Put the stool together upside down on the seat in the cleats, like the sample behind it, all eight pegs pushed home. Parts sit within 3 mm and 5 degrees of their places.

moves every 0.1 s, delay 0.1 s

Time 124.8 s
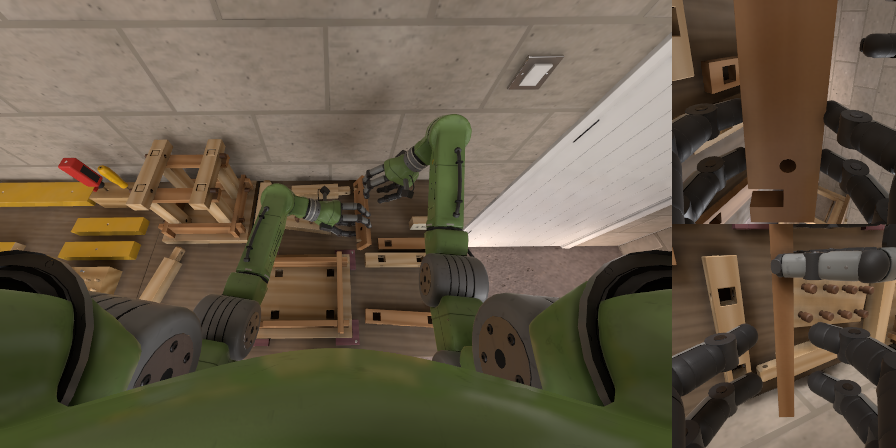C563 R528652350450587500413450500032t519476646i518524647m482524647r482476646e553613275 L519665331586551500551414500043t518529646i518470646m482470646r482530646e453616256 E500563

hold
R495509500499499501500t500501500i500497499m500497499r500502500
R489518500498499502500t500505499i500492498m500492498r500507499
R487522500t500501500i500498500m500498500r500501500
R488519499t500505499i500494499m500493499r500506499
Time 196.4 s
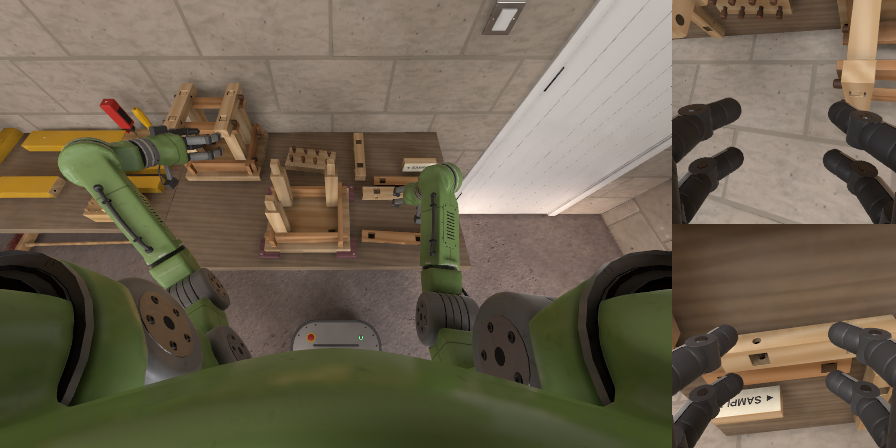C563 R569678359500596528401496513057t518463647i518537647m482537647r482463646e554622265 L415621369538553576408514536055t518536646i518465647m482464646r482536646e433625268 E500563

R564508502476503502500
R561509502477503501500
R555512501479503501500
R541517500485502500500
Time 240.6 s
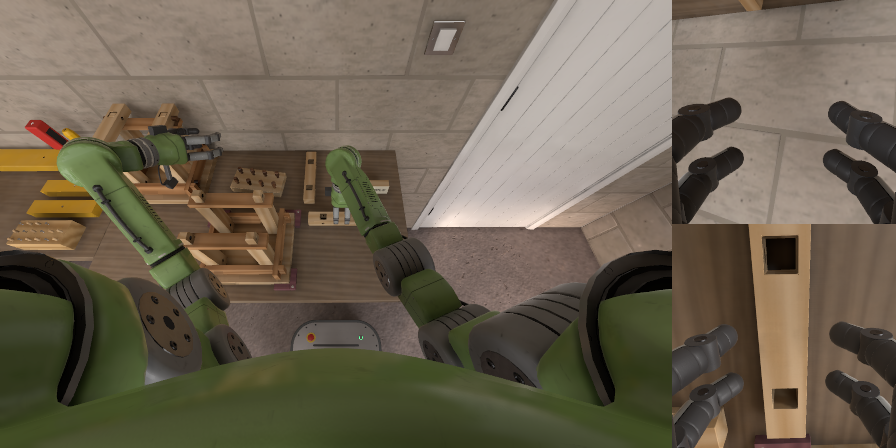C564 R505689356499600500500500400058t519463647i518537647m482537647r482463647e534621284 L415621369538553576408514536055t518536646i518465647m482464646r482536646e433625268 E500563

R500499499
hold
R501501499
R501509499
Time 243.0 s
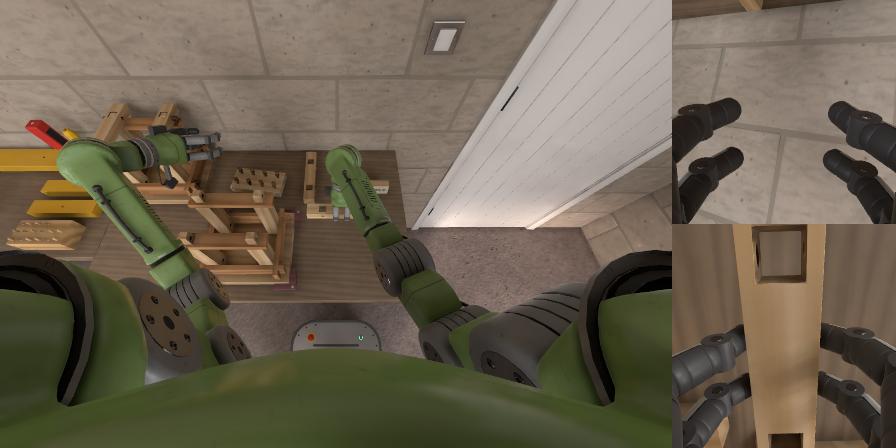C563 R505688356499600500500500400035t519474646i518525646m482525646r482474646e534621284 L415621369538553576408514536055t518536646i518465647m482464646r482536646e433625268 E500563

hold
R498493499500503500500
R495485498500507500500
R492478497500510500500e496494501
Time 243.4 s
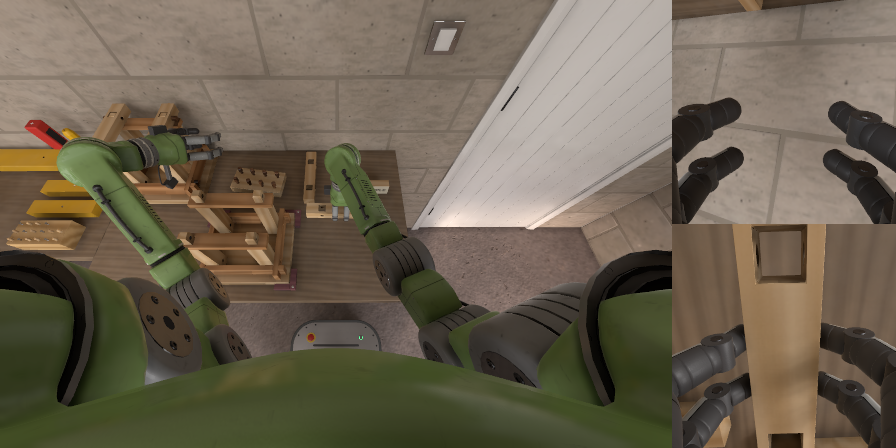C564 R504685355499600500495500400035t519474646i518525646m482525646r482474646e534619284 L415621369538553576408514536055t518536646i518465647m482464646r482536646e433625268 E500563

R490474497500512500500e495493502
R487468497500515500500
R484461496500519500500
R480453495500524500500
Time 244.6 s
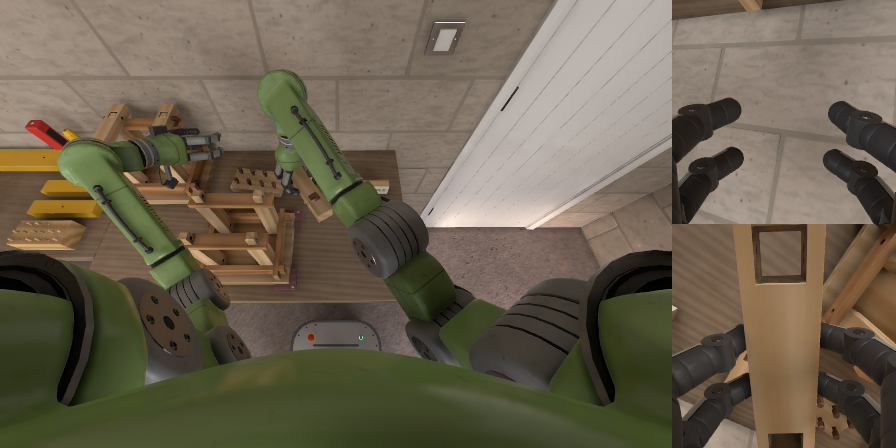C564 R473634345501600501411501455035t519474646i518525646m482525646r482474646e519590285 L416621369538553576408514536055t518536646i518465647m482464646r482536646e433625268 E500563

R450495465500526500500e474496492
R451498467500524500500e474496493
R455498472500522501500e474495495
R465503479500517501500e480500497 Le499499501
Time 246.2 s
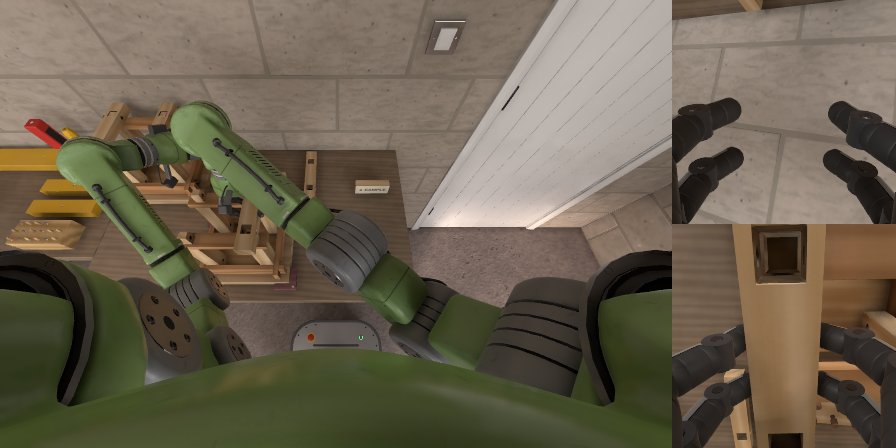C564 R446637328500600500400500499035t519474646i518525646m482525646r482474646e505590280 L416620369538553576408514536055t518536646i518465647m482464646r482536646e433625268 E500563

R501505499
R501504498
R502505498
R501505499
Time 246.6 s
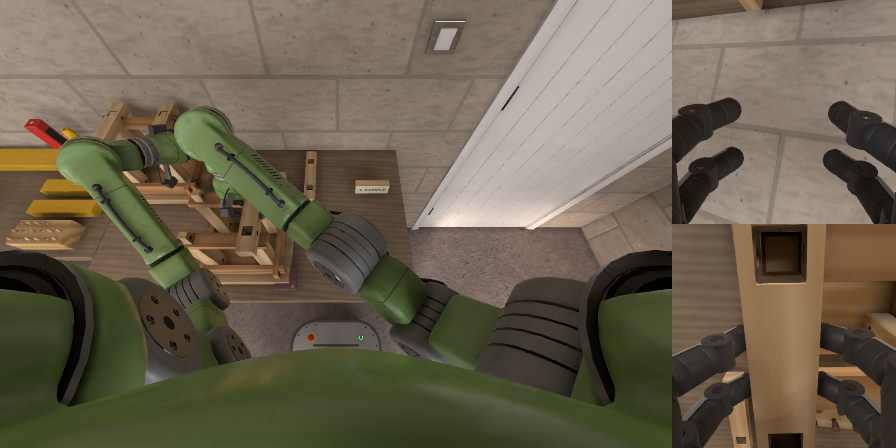C564 R446640328500600500400500499035t519474646i518525646m482525646r482474646e506591280 L416620369538553576408514536055t518536646i518465647m482464646r482536646e433625268 E500563

R501504499
R502504499
R502505499
R501505499
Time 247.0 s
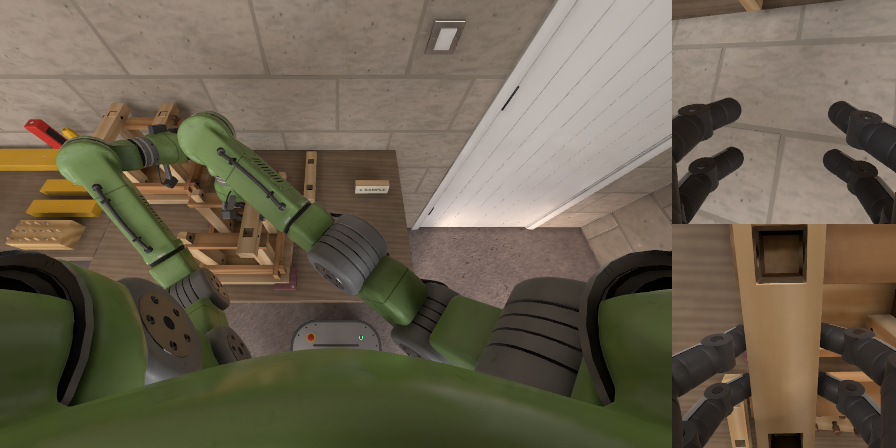C564 R446642328500600500400500499035t519474646i518525646m482525646r482474646e506593280 L416620369538553576408514536055t518536646i518465647m482464646r482536646e433625268 E500563

R501505499
R501504498
R502505498
R502504499
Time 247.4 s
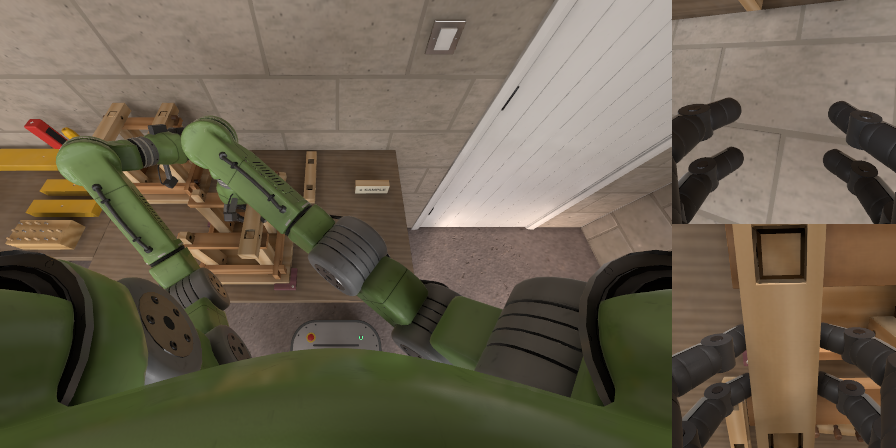C564 R446645328500600500400500499035t519474646i518525646m482525646r482474646e506594280 L416620369538553576408514536055t518536646i518465647m482464646r482536646e433625268 E500563

R501502499
R501500499
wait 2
Rt500514495i500479493m500479493r500521493
Rt500501500i500499500m500499500r500501500
Rt500499500i500501500m500501500r500499500
R502501499t500499500i500501500m500501500r500499500
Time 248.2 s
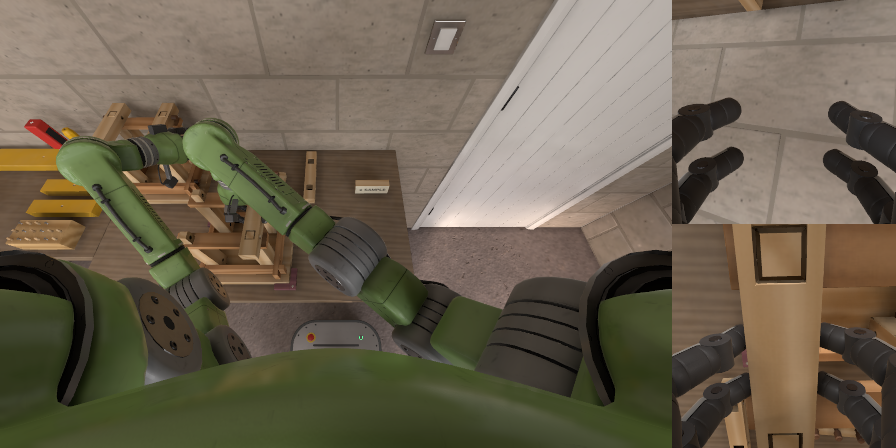C563 R446645329500600500400500499039t519472646i518527646m482527646r482472646e506594280 L416620369538553576408514536055t518536646i518465647m482464646r482536646e433625269 E500563

Rt500498500i500501500m500501500r500499500
Rt500498500i500502500m500502500r500498500
R501499499t500497500i500502500m500503500r500497500
Rt500498500i500502500m500502500
Ri500502500m500502500
Rt500499500r500499500
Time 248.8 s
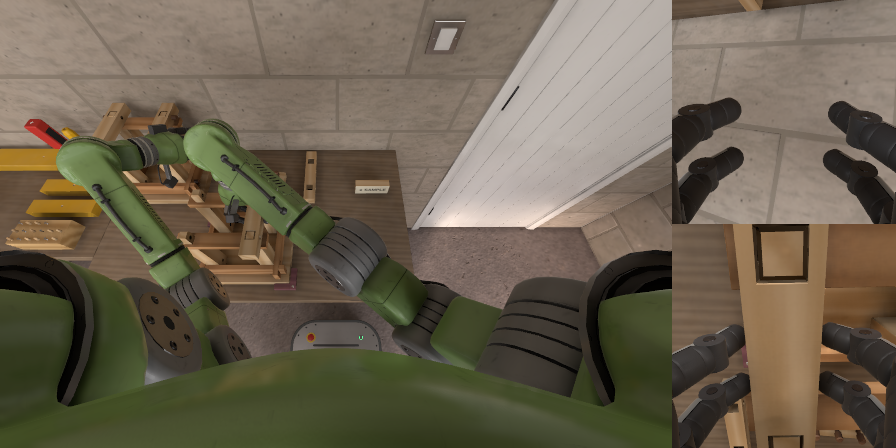C564 R446646329500600500400500499045t519469646i518531646m482531646r482469646e506595280 L416620369538553576408514536055t518536646i518465647m482464646r482536646e433625268 E500563

R501491499t500494500i500506500m500506500r500494500
R501478499
R507470505
R518470515
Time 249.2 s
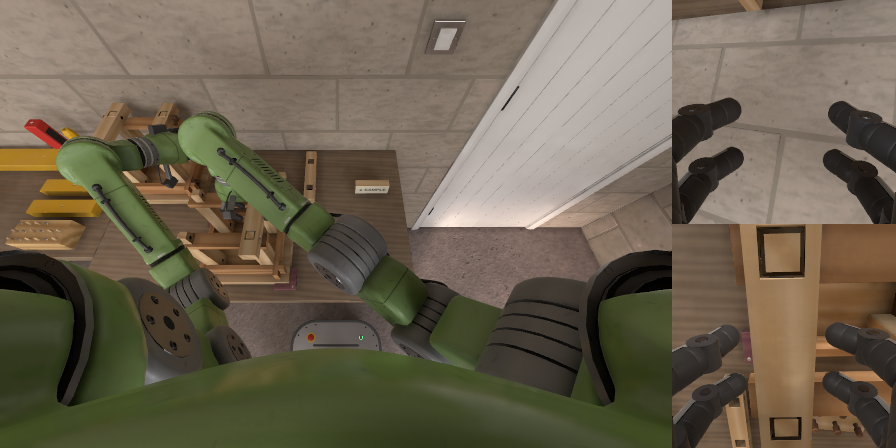C563 R447639329500600500400500499056t519464646i518536646m482536646r482464646e506590281 L416620369538553576408514536055t518536646i518465647m482464646r482536646e433625268 E500563

R529476527
R537486536
R540499540e513503522 Le499499501
R541510541
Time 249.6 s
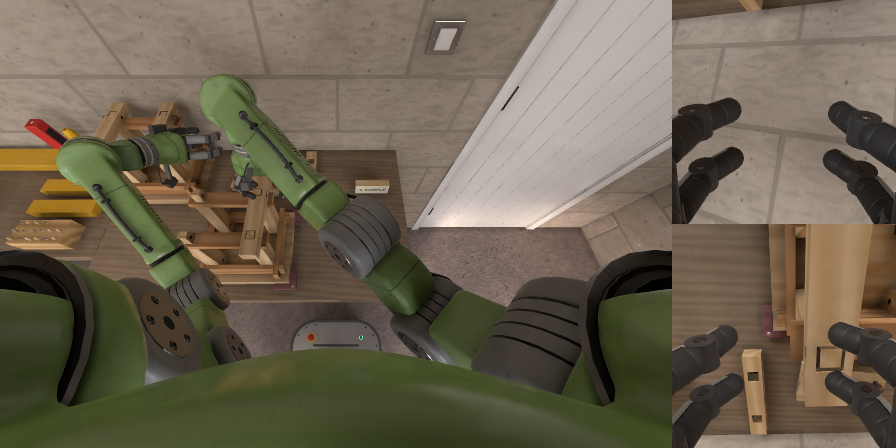C563 R461632344500600500400500499057t519463646i518536646m482536646r482463646e511587288 L416620369538553576408514536055t518536646i518465647m482464646r482536646e433624269 E500563

R539520538
R536528535
R534534533
R532537531
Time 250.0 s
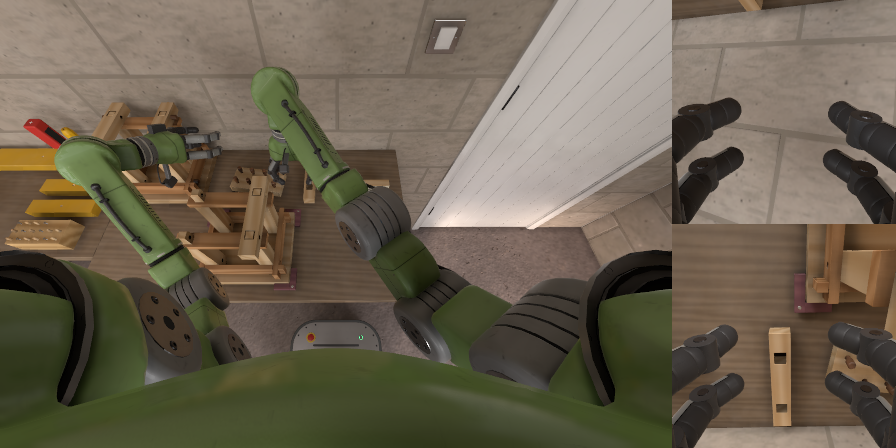C564 R476643359500600499400500499057t519463646i518536646m482536646r482463646e517594295 L416620369538553576408514536055t518536646i518465647m482464646r482536646e433624268 E500563

R528535527
R523530522
R516520514
R508509505501500500500
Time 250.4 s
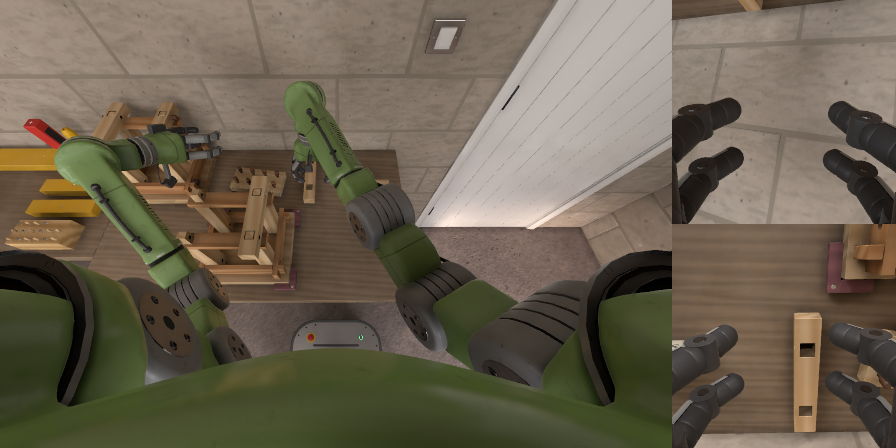C564 R485656369500600499400500499057t519463646i518536646m482536646r482463646e521599301 L416620369538553576408514536055t518536646i518465647m482464646r482536646e433624268 E500563

R502501500
hold
hold
hold
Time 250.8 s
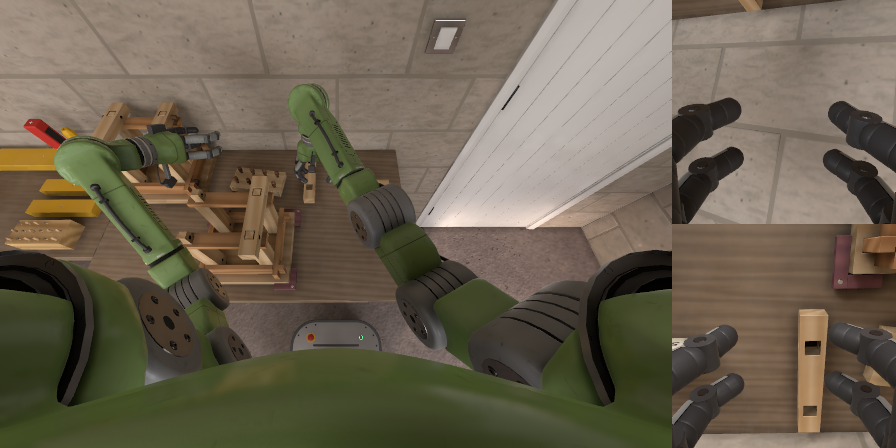C564 R486656370500600500400500499057t519463646i518536646m482536646r482463646e521599301 L416620369538553576408514536055t518536646i518465647m482464646r482536646e433624268 E500563

hold
B504507500
B510518500
B517531500
B522541500
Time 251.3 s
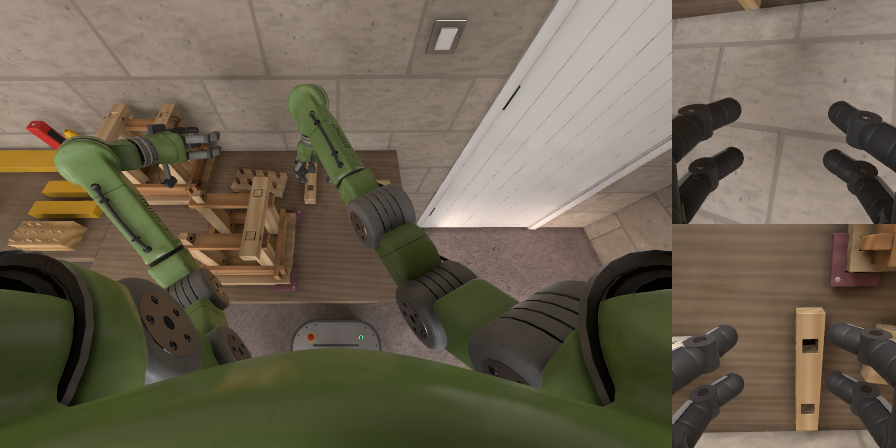C563 R484656370499600500400499499057t519463646i518536646m482536646r482463646e516599304 L414619370537553576408513536055t518536646i518465647m482464646r482536646e428624271 E500563

B526548500
B527551500
B527550500
B524545499
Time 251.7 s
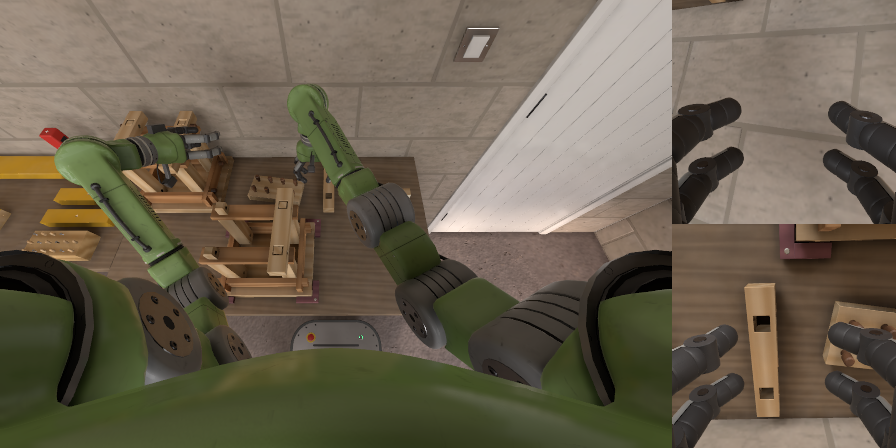C564 R486657370500600500400500499057t519463646i518536646m482536646r482463646e519599302 L416620369538553576408514536055t518536646i518465647m482464646r482536646e431624269 E500563

B519536499
B513524500
B506511500
hold
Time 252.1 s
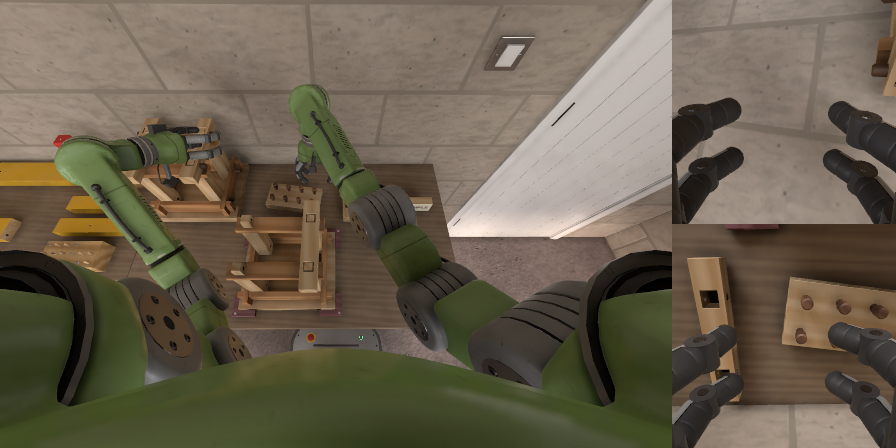C564 R487657369501600500400501499057t519463646i518536646m482536646r482463646e524600299 L417620368538553576408514536055t518536646i518465647m482464646r482536646e435624267 E500563

hold
hold
hold
hold
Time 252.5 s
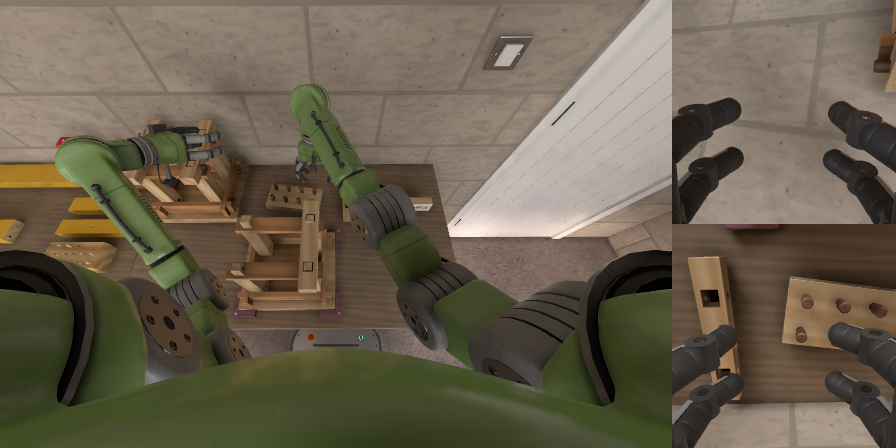C563 R485656370500600500400500499057t519463646i518536646m482536646r482463646e520599302 L415619369538553576408513536055t518536646i518465647m482464646r482536646e432624269 E500563

hold
hold
hold
hold
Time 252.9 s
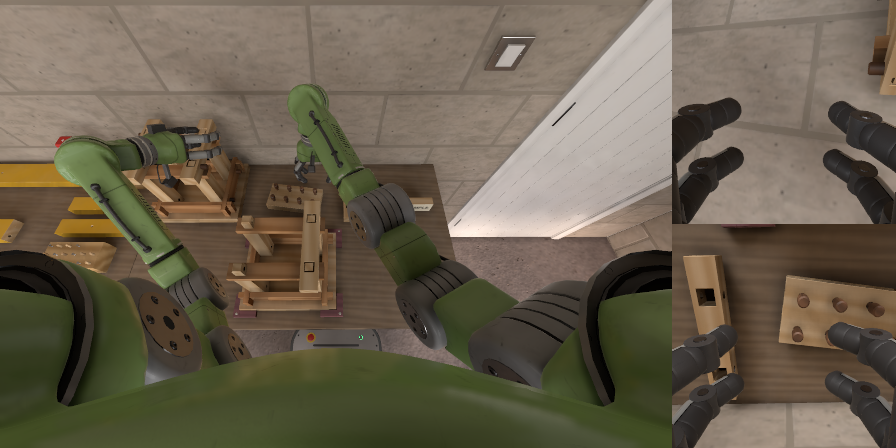C564 R486657369500600500400500499057t519463646i518536646m482536646r482463646e522599300 L416620369538553576408514536055t518536646i518465647m482464646r482536646e434624268 E500563

hold
R507505502502500500500
R514513506504500500500
R523520509506500500500
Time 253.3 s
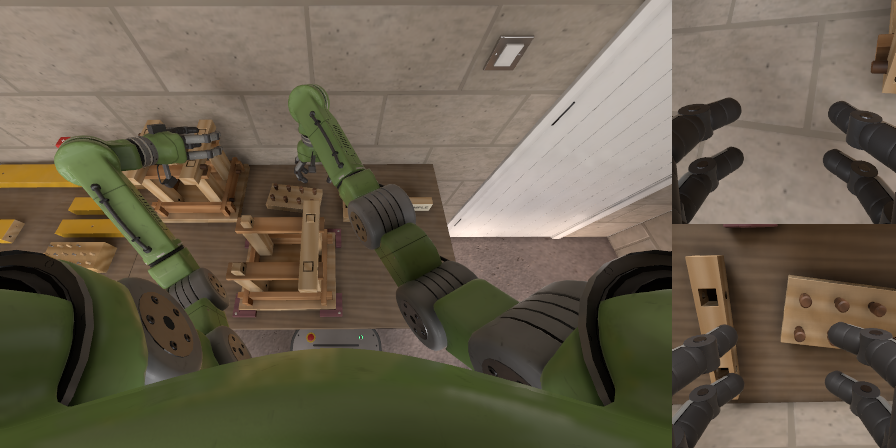C563 R487658371500600502400500499057t519463646i518536646m482536646r482463646e522602300 L416620369538553576408514536055t518536646i518465647m482464646r482536646e433624268 E500563

R528524511508500500500
R535530514509500500500
R540535516511500501500
R540538517511500501500
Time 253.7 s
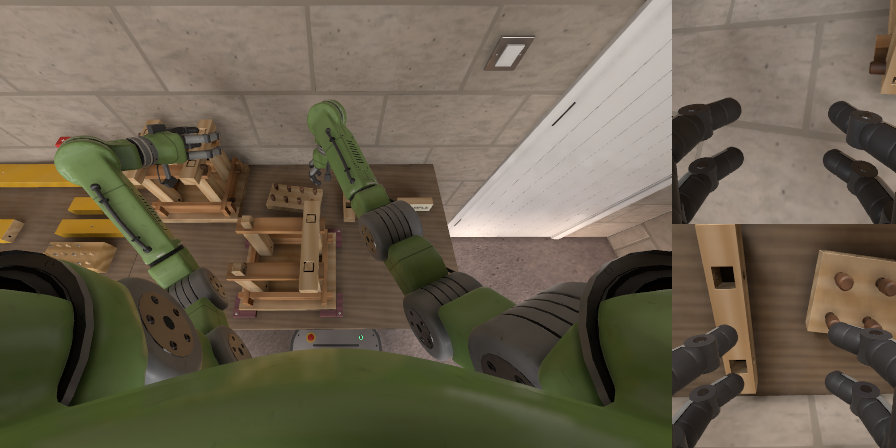C564 R500670377500599512400500499057t519463646i518536646m482536646r482463646e530613296 L416620369538553576408514536055t518536646i518465647m482464646r482536646e433624268 E500563

R536539515510500500500
R526536511508500500500
R515530506505500500500
R506517502
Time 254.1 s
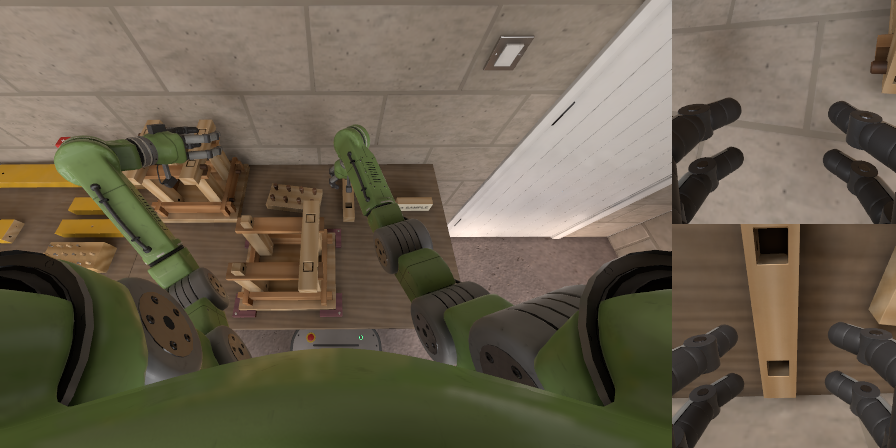C564 R512685383499597524400499499057t519463646i518536646m482536646r482463646e535620294 L415620369538553576408514536055t518536646i518465647m482464646r482536646e433624268 E500563

R502506499
hold
hold
R501499499
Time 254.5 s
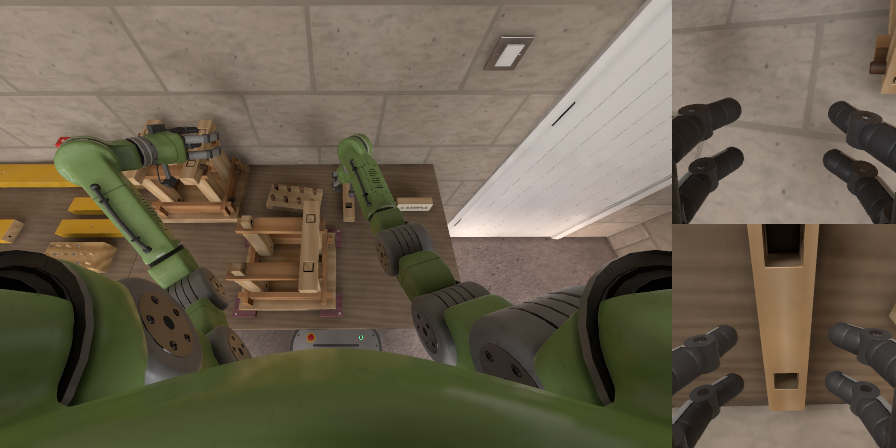C564 R513688383499597525400500499057t519463646i518536646m482536646r482463646e536621293 L415620369538553576408514536055t518536646i518465647m482464646r482536646e433624268 E500563

hold
R501505500501501500500
R500514500
R499520500
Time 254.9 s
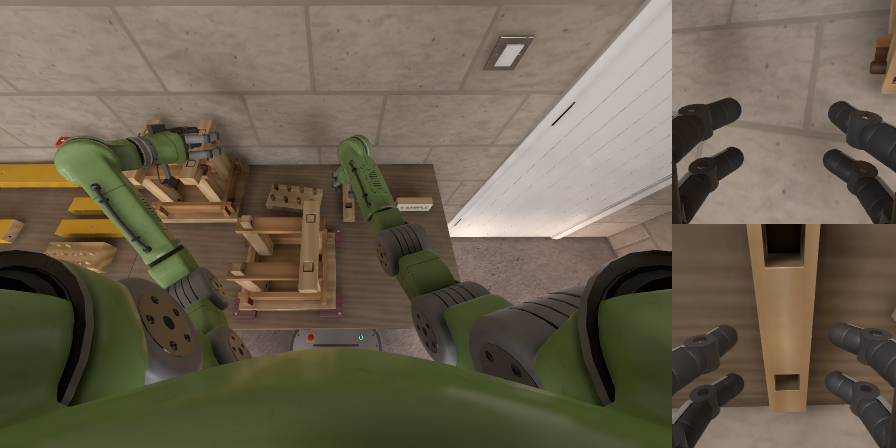C564 R513691383500597526400500500057t519463646i518536646m482536646r482463646e535622294 L415620369538553576408514536055t518536646i518465647m482464646r482536646e433624268 E500563

R500521500
R500520499t500504500i500496500m500496500r500504500
R501516499t500507499i500490499m500489499r500511499
R501511498t500501500i500499500m500498500r500502500
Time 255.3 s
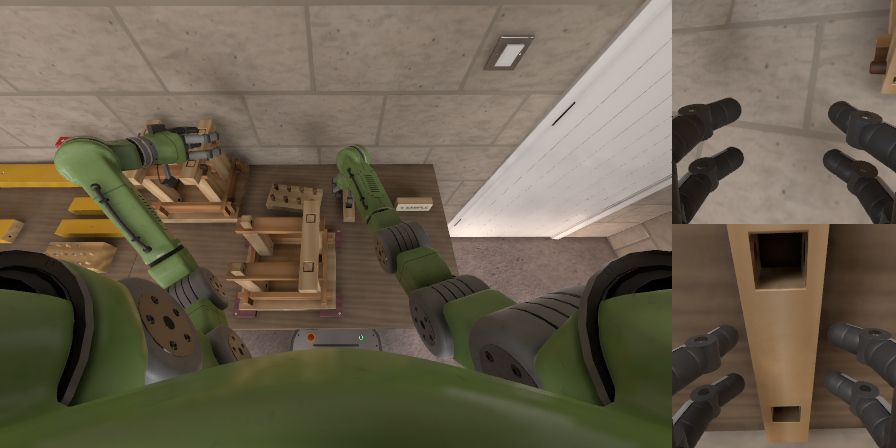C564 R513700384500597526400500500050t519467646i518533646m482533646r482467646e535622295 L415620369538553576408514536055t518536646i518465647m482464646r482536646e433624268 E500563

Rt500505500i500494500m500494500r500506500
Rt500500501i500502501m500503501r500498501
hold
Rt500503500i500497500m500496500r500504500
Rt500505500i500495500m500495500r500505500
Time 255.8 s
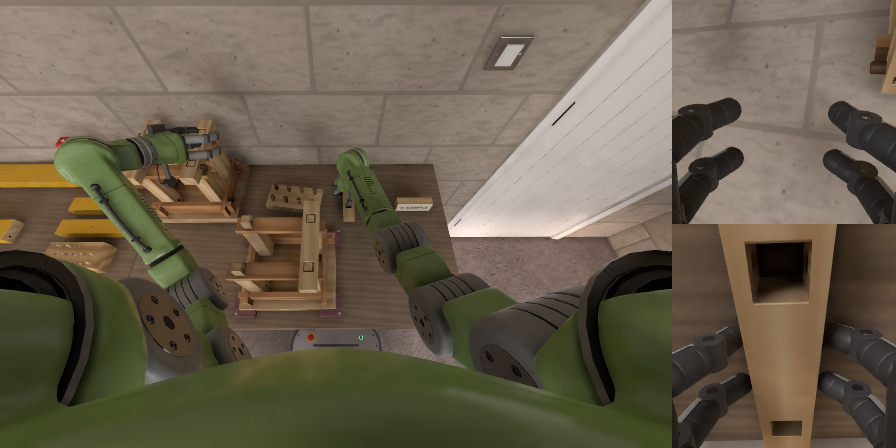C564 R513701384500597526400500500047t519469647i518531646m482532647r482469647e535622295 L415620369538553576408514536055t518536646i518465647m482464646r482536646e433624268 E500563

Rm500495500r500505500
Rt500505500i500496500m500499500r500501500
Rt500505499i500492498m500491498r500509498
Rt500516495i500476492m500475492r500525492
Rt500527489i500462483m500461482r500538482
Rt500529487i500460480m500459479r500541479
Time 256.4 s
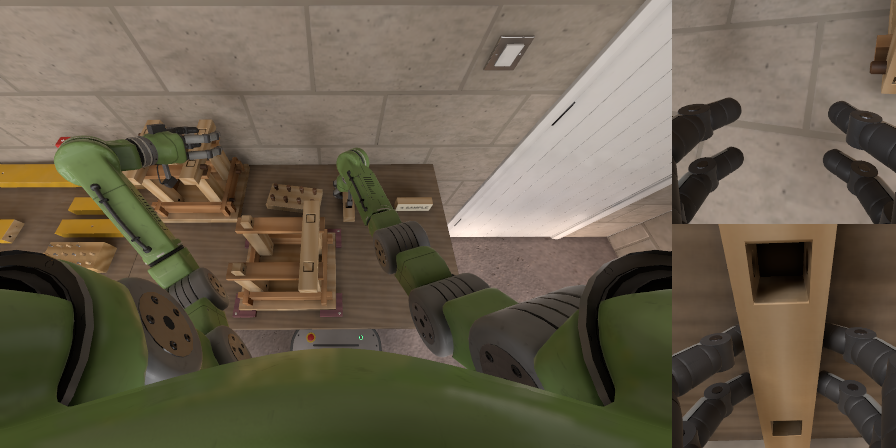C564 R513701383500597526400500500036t519474646i518526646m482526646r482474646e535622295 L415620369538553576408514536055t518536646i518465647m482464646r482536646e433624268 E500563

R501493499m500460480r500540480
R501481499
R501470499
R500464499
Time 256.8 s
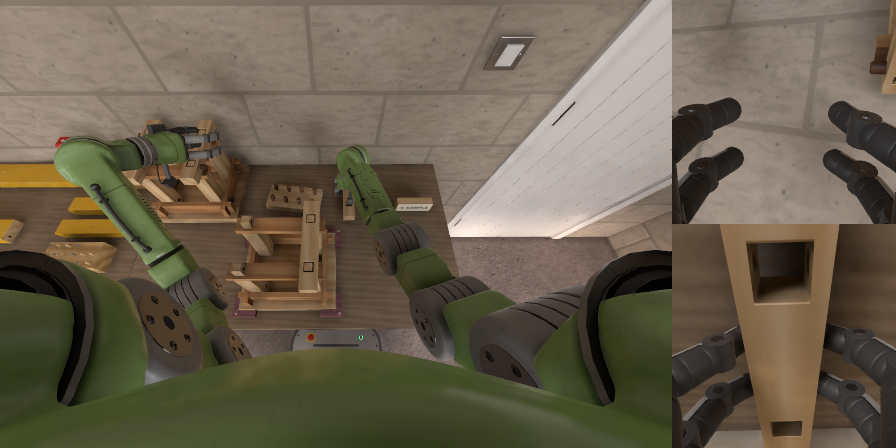C564 R513695383500597526400500500035t519475646i518526646m482526646r482475646e535622293 L415620369538553576408514536055t518536646i518465647m482464646r482536646e433624268 E500563

R500470499
R501484499
hold
hold
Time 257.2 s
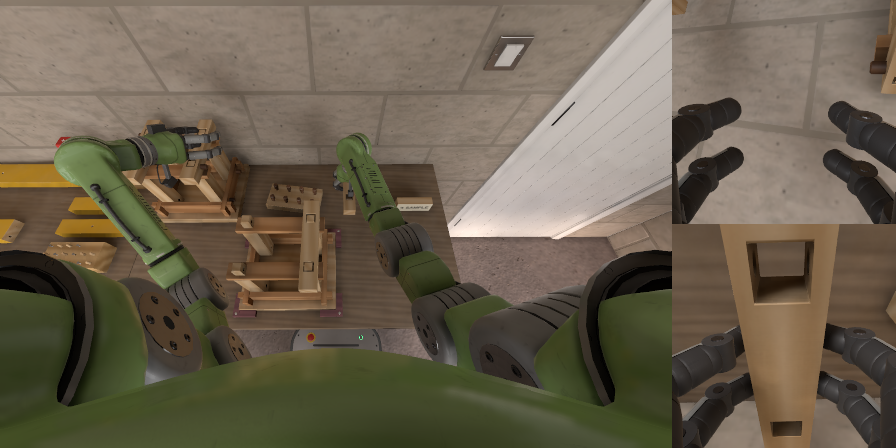C564 R513687384500597526400500500035t519475646i518526646m482526646r482475646e535621293 L415620369538553576408514536055t518536646i518465647m482464646r482536646e433624268 E500563

hold
R500486493 L489499494
R500470486 L475499488
R499456480 L462498483
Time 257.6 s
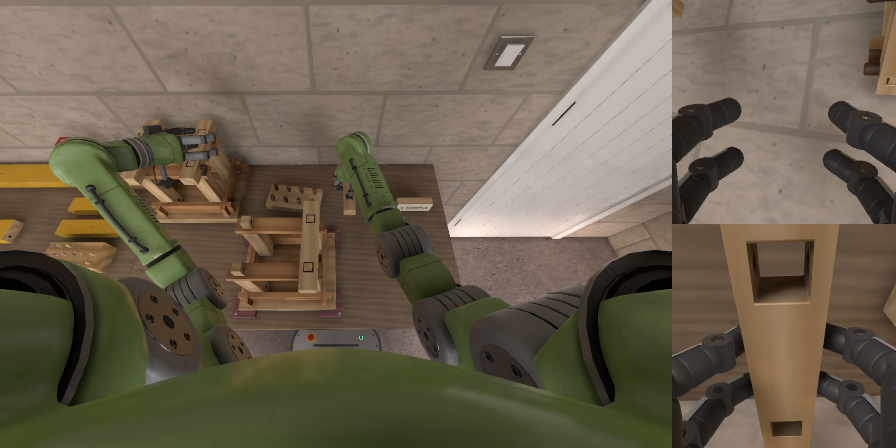C564 R512682381500596526400500500035t519475646i518526646m482526646r482475646e536621290 L410620367538553576408514536055t518536646i518465647m482464646r482536646e430623268 E500563

R498448475 L454498479
R498444473 L450498478
R498443473 L450498479
R496444473 L450499480
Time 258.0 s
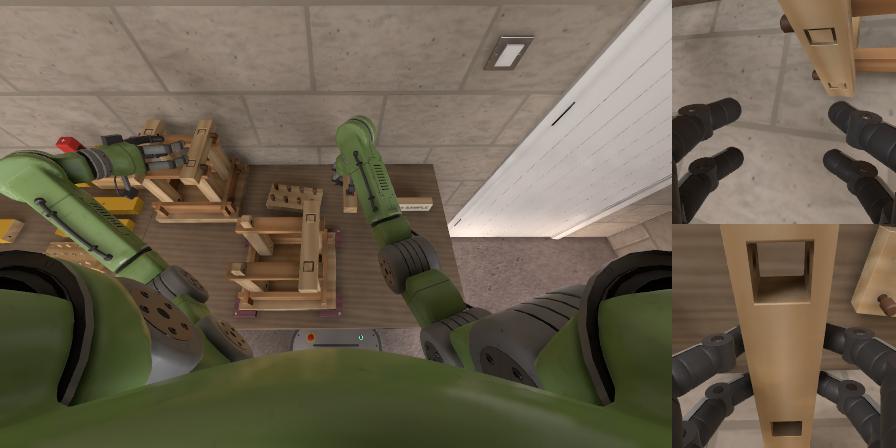C563 R512660371500596527400500500035t519475646i518526646m482526646r482475646e537618283 L390620359538553576408514537055t518536646i518465647m482464646r482536646e421620268 E500563

R493445472499500501500e498487492 L452499480
R487449468e495485490 L460498483e484493500
R480454465e496490495 L470498486e481490500
R470462463 L483499491
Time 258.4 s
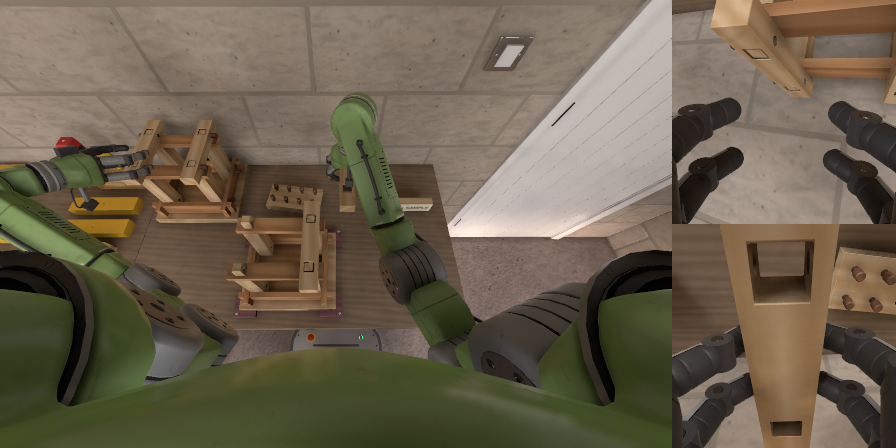C564 R506639358499596527400499500035t519475646i518526646m482526646r482475646e535614278 L373620352538553576408514537055t518536646i518465647m482464646r482536646e410615268 E500563

R463470462
R457478462
R454486463499500501500
R452492463
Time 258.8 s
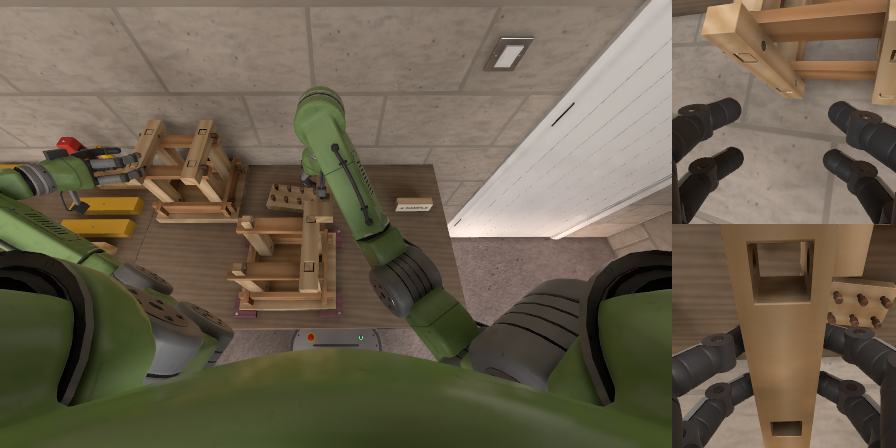C563 R489630343499596527400499500035t519475646i518526646m482526646r482475646e530608273 L371620352538553576408514536055t518536646i518465647m482464646r482536646e410615268 E500563

R451494463500500501500
R450496463
R451498463
R452501462
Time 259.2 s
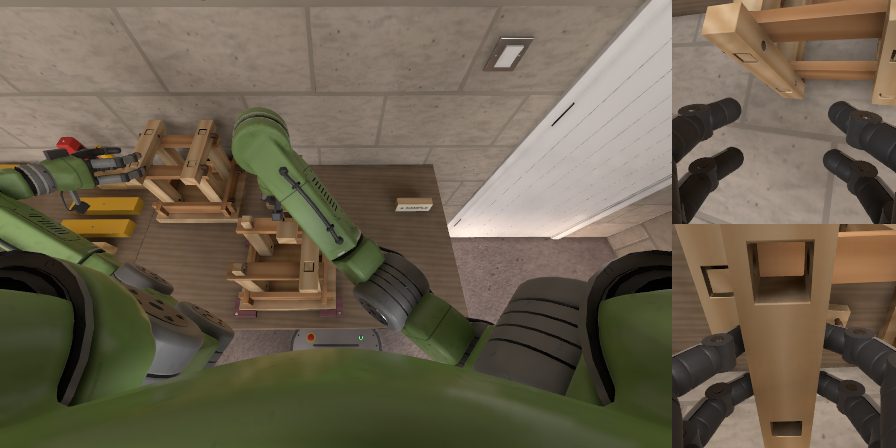C563 R468629328499596527400499500035t519475646i518526646m482526646r482475646e522604268 L371620352538553576408514536055t518536646i518465647m482464646r482536646e410615268 E500563

R453503461
R455505460
R457508462
R466512470
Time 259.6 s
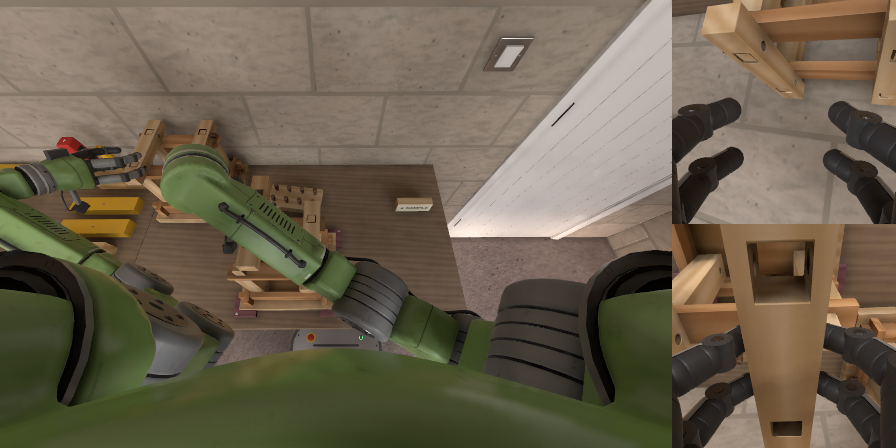C563 R448631312499596527400499500035t519475646i518526646m482526646r482475646e512601264 L371620352538553576408514536055t518536646i518465647m482464646r482536646e410615268 E500563

R479514480
R491510490
hold
R501499499
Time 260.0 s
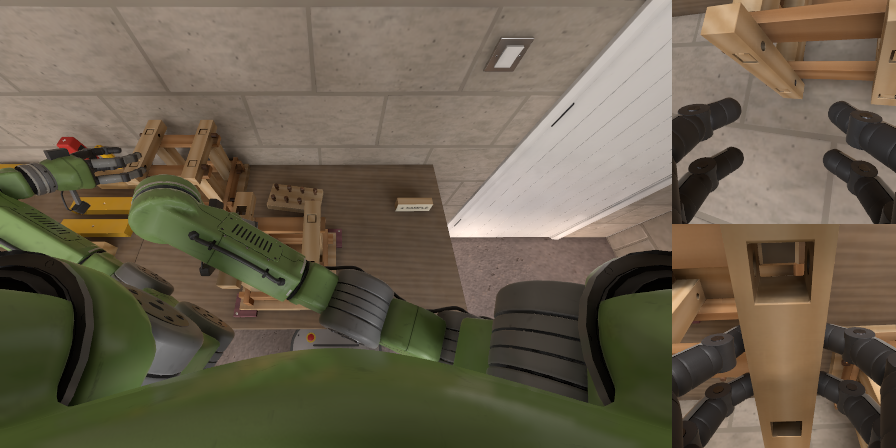C563 R442636307498596527400498500035t519475646i518526646m482526646r482475646e510602262 L371620352538553576408514536055t518536646i518465647m482464646r482536646e410615268 E500563

hold
hold
R501501498
R501503499
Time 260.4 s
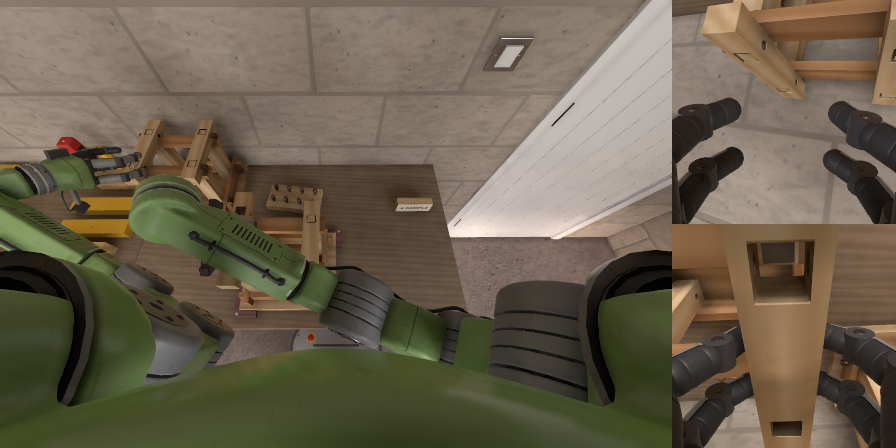C563 R442636307498596526400498500035t519475646i518526646m482526646r482475646e510603262 L371620352538553576408514536055t518536646i518465647m482464646r482536646e410615268 E500563

R502504499
R502503499
R502504499
R501505499
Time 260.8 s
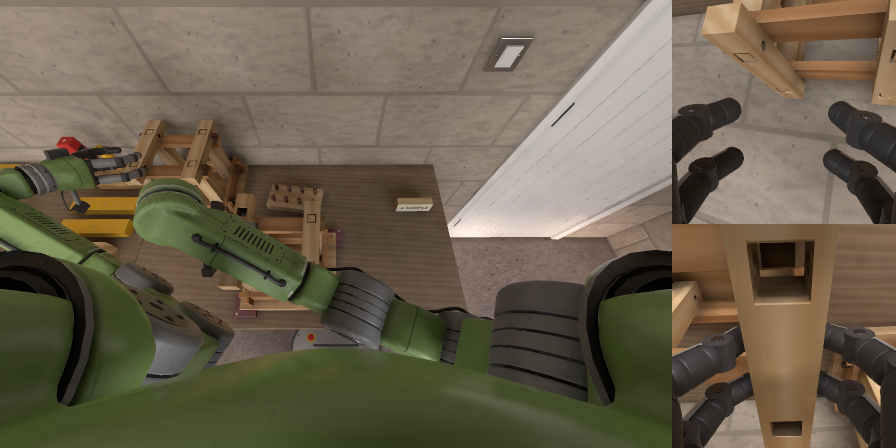C563 R442638307498596527400498500035t519475646i518526646m482526646r482475646e510604262 L371620352538553576408514536055t518536646i518465647m482464646r482536646e410615268 E500563

R501505499
R501504498
R501506498
R501507499
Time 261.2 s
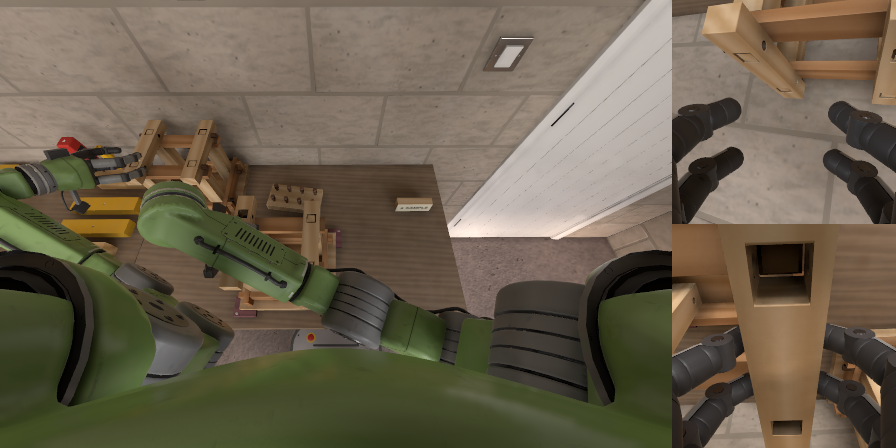C563 R442640307498596526400498500035t519475646i518526646m482526646r482475646e510605262 L371620352538553576408514536055t518536646i518465647m482464646r482536646e410615269 E500563

R501505500
R501504499
R501504499
R501505498
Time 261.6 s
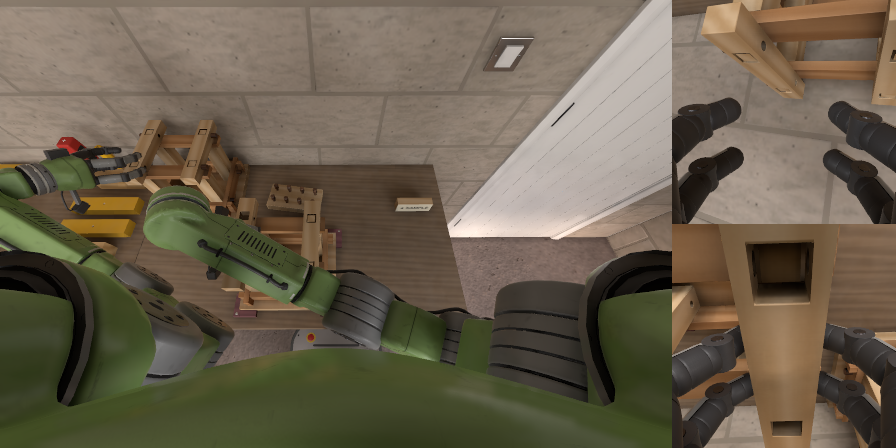C563 R442643307498596526400498500035t519475646i518526646m482526646r482475646e511606262 L371620352538553576408514536055t518536646i518465647m482464646r482536646e410615268 E500563

R501505499
R501505499
R501504499
R501504499
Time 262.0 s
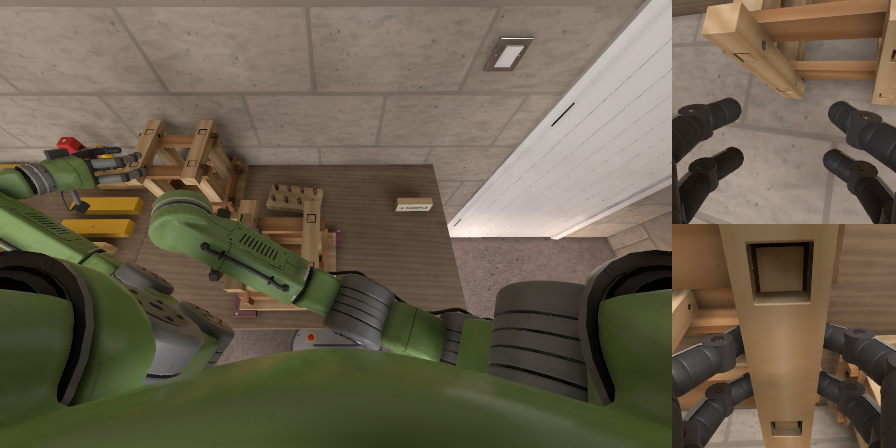C563 R442645307498596526400498500035t519475646i518526646m482526646r482475646e511608261 L371620352538553576408514536055t518536646i518465647m482464646r482536646e410615268 E500563

R501503499
hold
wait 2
R501499499
hold
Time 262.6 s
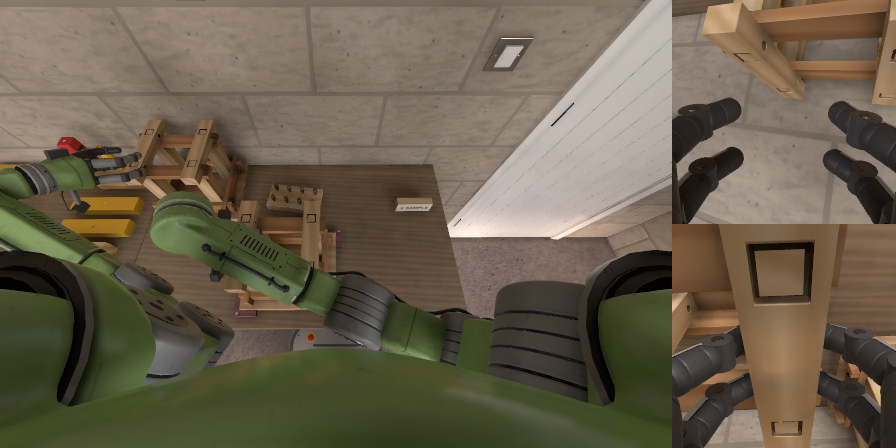C563 R442646307498596526400498500035t519475646i518526646m482526646r482475646e511608261 L371620352538553576408514536055t518536646i518465647m482464646r482536646e410615268 E500563

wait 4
R501499499
hold
Rt500520493i500471488m500470488r500529489
Rt500506499i500491498m500491498r500509498
Rt500499500i500501500m500501500r500499500
Rt500499500i500501500m500501500r500499500
Rt500499500i500501500m500501500r500499500
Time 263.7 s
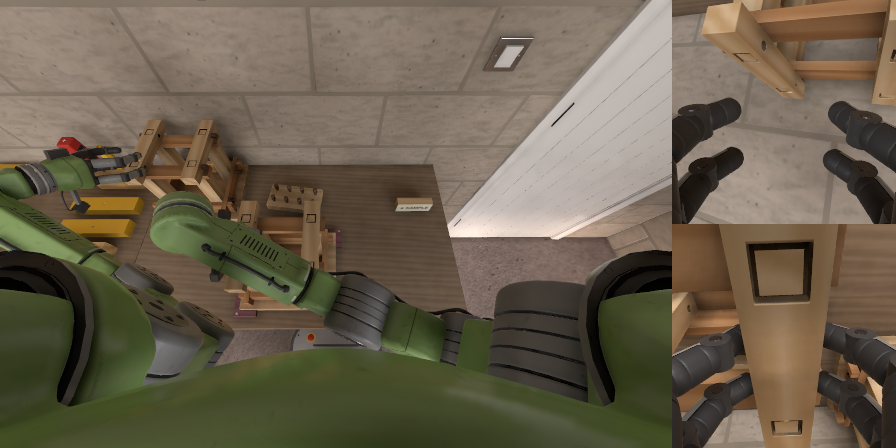C563 R442645307498596526400498500040t519472646i518528646m482528647r482473646e511608261 L371620352538553576408514536055t518536646i518465647m482464646r482536646e410615269 E500563

Rt500498500i500501500m500501500r500499500
Rt500497500i500503500m500503500r500497500
Rr500497500
Rr500497500
Rt500499500i500502500m500502500
R501496498t500497500i500503500m500503500r500496500
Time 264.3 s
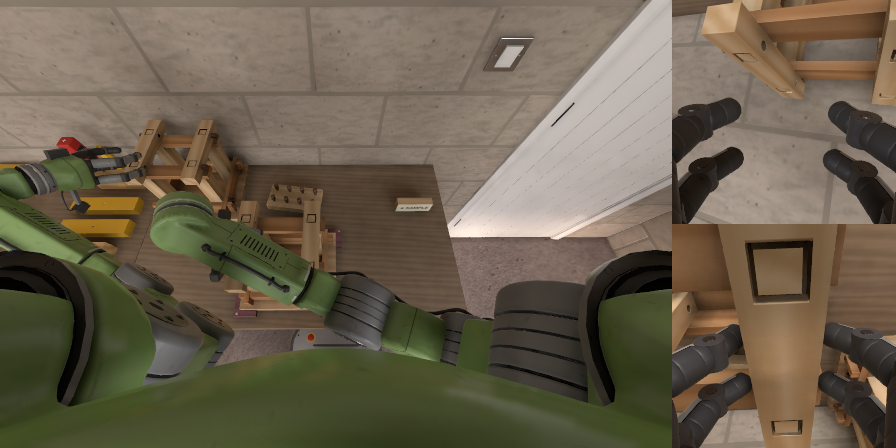C563 R442646307498596527400498500046t519469646i518531646m482531647r482469646e511608261 L371620352538553576408514536055t518536646i518465647m482464646r482536646e410615268 E500563

R502485495t500494500i500506500m500505500r500494500
R504473496501498500500t500503500i500497500m500496500r500503500
R512468510505492502500t500511500i500490500m500489500r500511500
R521471527510486505500i500488500m500488500
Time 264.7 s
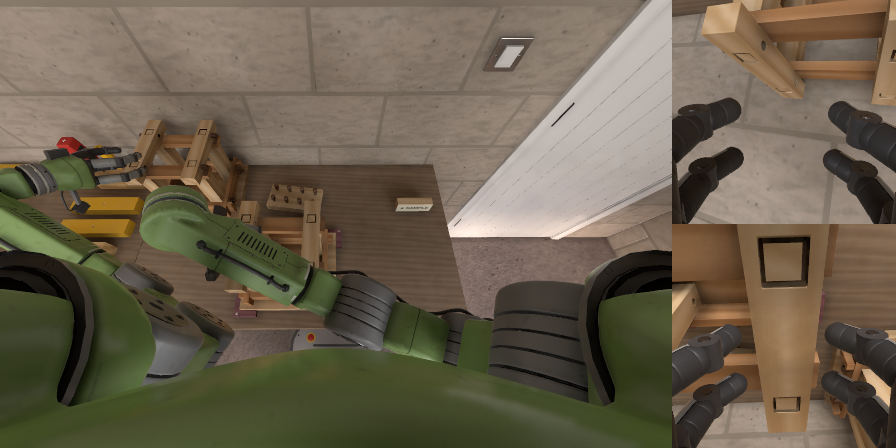C563 R444636308495596529400497495044t519471646i518530646m482530647r482470646e513605261 L371620352538553576408514536055t518536646i518465647m482464646r482536646e410615268 E500563

R529482541514481508500t500503499i500495499m500495499r500505499 L502498499
R532493548516478509500t500512496i500482494m500481494r500518494
R533499551517477510500t500502500i500497500m500498500r500503500
R532501551518476510500t500507498i500490497m500489497r500510497
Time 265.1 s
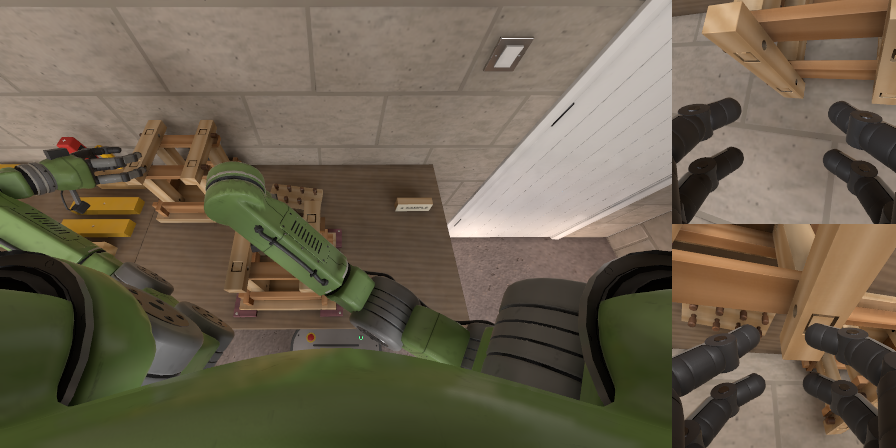C563 R455632328472586543407488464018t519482644i518516643m482515644r482484644e526617262 L371620352538553576408514536055t518536646i518465647m482464646r482536646e410615268 E500563

R531501550518476509500t500497502i500506503m500507503r500494503
R530502550518476509500m500505502
R531506550518477510500
R531515549517478510500
